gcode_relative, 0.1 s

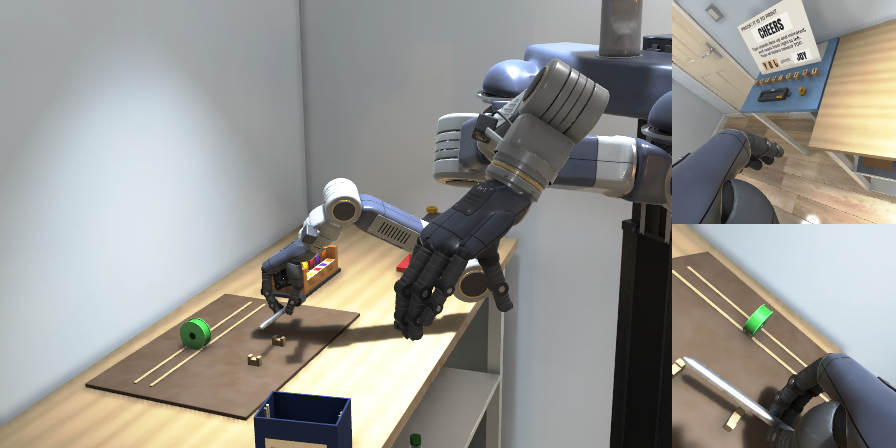R 473 -373 70, 4 4 -100, 76 -65 0, 5, tips 15 36 124, 23 55 125, 6 55 125, -10 41 57, -22 41 52. L 533 361 339, 0 0 -100, -100 0 0, 96, tips 15 12 123, 21 -106 124, 4 -106 125, -13 -107 122, -28 -104 102. Base. Camera 963 1092 682, -37 -89 -28, -92 39 -3

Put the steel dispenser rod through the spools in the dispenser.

T1 G91 G1 X0.1 Y0.3 Z7.0 A0.0 B0.0 C0.0 S0.0
